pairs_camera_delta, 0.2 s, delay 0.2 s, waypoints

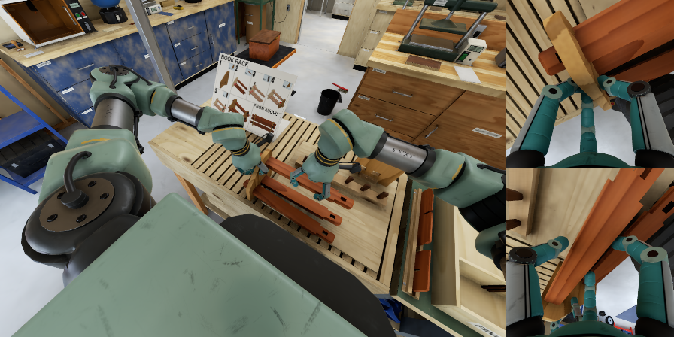R 183 52 557, -1 53 85, -59 68 -43, 67, tips 0 -42 147, 36 21 147, -36 21 147. L 11 6 613, 30 43 85, 83 34 -45, 8, tips 0 20 146, 7 -6 144, -3 -6 145. Base. Camera 613, 0 -59 -81

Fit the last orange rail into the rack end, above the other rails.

R: position x=+30 y=+17 z=-15 rotation rx=+2.4 ry=-2.0 rz=+1.5 grip=+1 thumb thumb_x=+0 thumb_y=+0 thumb_z=+0 index index_x=+0 index_y=+0 index_z=+0 middle middle_x=+1 middle_y=+0 middle_z=+0 | L: position x=-2 y=+2 z=+4 rotation rx=-0.2 ry=-1.0 rz=+0.0 grip=+23 thumb thumb_x=+0 thumb_y=-29 thumb_z=-18 index index_x=-31 index_y=+19 index_z=-31 middle middle_x=+30 middle_y=+22 middle_z=-33 | base forward=+0 left=+0 turn_left=+0.0
